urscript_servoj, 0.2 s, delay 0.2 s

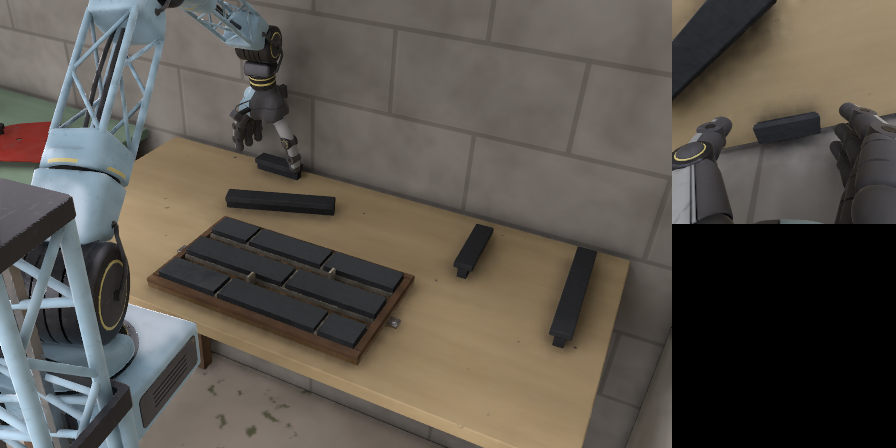R joints -15 47 -12 80 10 48 -66, 877 102 80, 12 -1 -99, 39 92 4, 143, tips 0 -84 176, 30 82 178, 0 82 178, -30 82 178. Torso joints 437. Base. Camera -466 -561 836, 79 29 -54, 36 -93 2
servoj([-0.2677, 0.8203, -0.2177, 1.3887, 0.1755, 0.8298, -1.1518])
rq_move(16)
set_thumb([0.000, -0.084, 0.176])
set_index([0.030, 0.082, 0.178])
set_middle([0.000, 0.082, 0.178])
set_ring([-0.030, 0.082, 0.178])
set_torso([0.437])
set_base([0.000, 0.000, 0.0000])

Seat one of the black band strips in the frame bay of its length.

servoj([-0.2134, 0.8527, -0.1537, 1.3161, 0.1267, 0.8376, -1.3458])
rq_move(17)
set_index([0.030, 0.081, 0.179])
set_base([0.000, 0.000, 0.0003])
